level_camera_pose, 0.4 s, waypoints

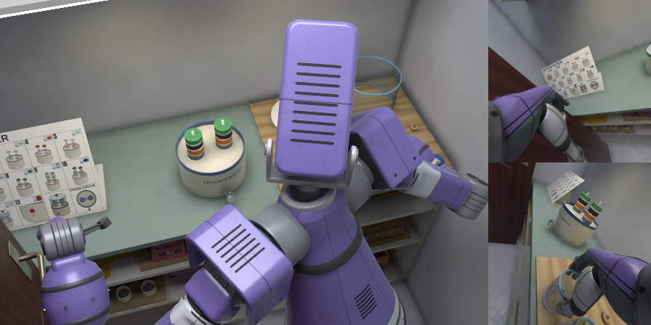R 201 1222 934, 0 100 0, -92 0 39, 53, tips 15 13 124, 24 81 125, 6 81 125, -10 40 63. L -415 995 558, 0 100 0, 67 0 -74, 96, tips 15 12 123, 21 -106 124, 4 -106 125, -13 -107 122. Base. Camera 1307, -2 78 63, 100 3 0
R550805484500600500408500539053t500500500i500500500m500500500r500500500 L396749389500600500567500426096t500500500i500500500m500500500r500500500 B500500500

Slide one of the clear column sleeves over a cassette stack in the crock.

R540790488500600500408500539039t501514499i499493500m500490499r500500496
